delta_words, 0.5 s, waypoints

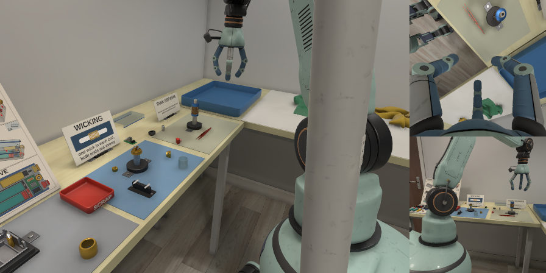R 95 186 895, 0 100 -1, 11 1 99, 65, tips 0 -48 147, 32 18 147, -32 18 147. Base. Camera 407, 3 44 90, 100 -6 0

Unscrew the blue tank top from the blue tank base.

R left 53 down 24 away 11 cw 58 close 32t500521497i480489494m520489494 B500500500
